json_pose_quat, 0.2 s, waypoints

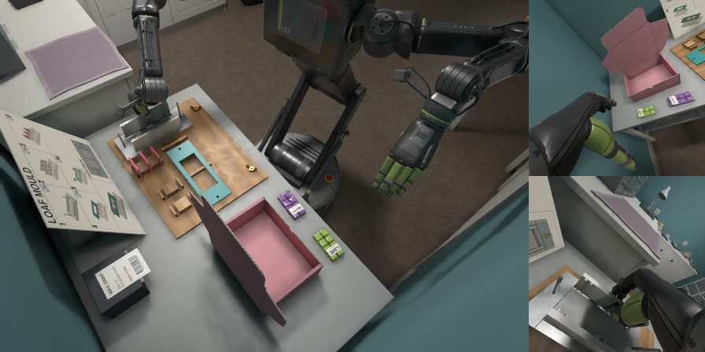R 511 -293 81, -2 -5 -100, -13 -99 5, 6, tips 15 36 124, 24 58 125, 7 57 125, -11 43 56, -22 42 51. L 345 441 289, 0 0 -100, -100 0 0, 96, tips 15 12 123, 21 -106 124, 4 -106 125, -13 -107 122, -28 -104 102. Base. Camera 874 468 942, -43 -31 -85, -63 78 3
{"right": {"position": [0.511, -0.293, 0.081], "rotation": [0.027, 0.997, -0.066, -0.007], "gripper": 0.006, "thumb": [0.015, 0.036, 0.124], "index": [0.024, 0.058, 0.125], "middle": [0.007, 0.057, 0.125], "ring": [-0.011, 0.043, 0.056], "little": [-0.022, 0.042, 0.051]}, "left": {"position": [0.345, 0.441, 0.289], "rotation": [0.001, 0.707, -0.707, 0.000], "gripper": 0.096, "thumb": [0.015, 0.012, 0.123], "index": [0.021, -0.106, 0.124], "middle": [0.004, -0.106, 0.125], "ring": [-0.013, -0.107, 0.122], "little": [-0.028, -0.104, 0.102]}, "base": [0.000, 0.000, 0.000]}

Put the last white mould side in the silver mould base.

{"right": {"position": [0.511, -0.294, 0.078], "rotation": [0.034, 0.997, -0.075, -0.012], "gripper": 0.000, "thumb": [0.015, 0.050, 0.119], "index": [0.023, 0.052, 0.123], "middle": [0.006, 0.049, 0.121]}}
